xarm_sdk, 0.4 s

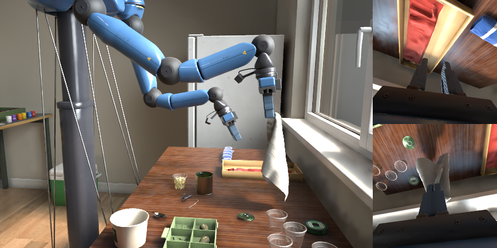R 715 -233 1073, 14 -1 -99, 1 100 -1, 2. L 606 144 909, 47 0 -88, -23 97 -12, 30. Base. Camera 619 -1282 1215, -17 97 -17, 98 17 0
right.set_servo_cartesian([714.5, -232.6, 1073.1, -179.6, 8.0, 179.5])
right.set_gripper_position(21)
left.set_servo_cartesian([606.3, 144.3, 909.0, -172.2, 27.0, -163.2])
left.set_gripper_position(271)
base.move(0.0, 0.0, 0.0)

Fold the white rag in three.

right.set_servo_cartesian([714.1, -232.4, 1095.3, -179.6, 8.0, 179.5])
right.set_gripper_position(3)
left.set_servo_cartesian([605.7, 144.6, 909.7, -172.2, 27.0, -163.2])
base.move(0.1, 0.0, 0.0)
